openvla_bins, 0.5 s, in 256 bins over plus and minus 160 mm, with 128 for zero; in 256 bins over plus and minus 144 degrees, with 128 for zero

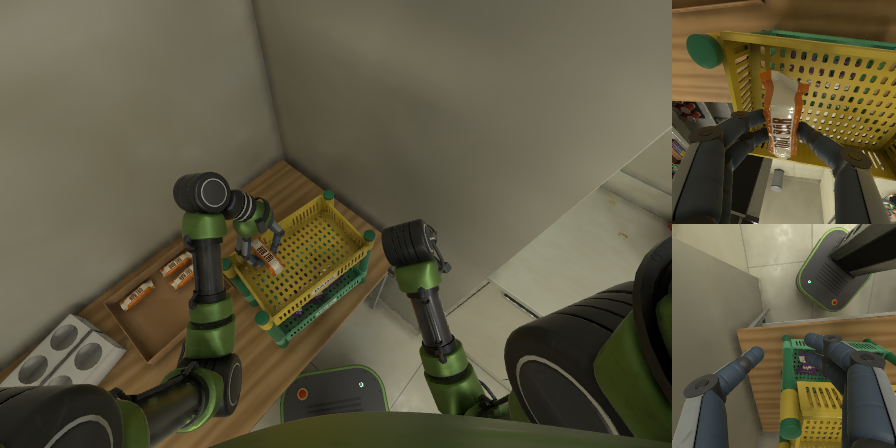R 175 102 755, 0 51 86, -67 64 -38, 44, tips 0 -31 146, 12 30 146, -12 30 147. L -168 71 729, 8 72 69, 76 -49 42, 26, tips 0 19 145, 12 -26 146, -12 -22 147. Base. Camera 1021, 0 -51 -86

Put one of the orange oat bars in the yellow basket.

128 128 128 128 128 128 89 128 128 128 128 128 128 128 128 128 127 153 172 128 128 128 23 128 128 128 128 128 128 128 128 128 128 128 128
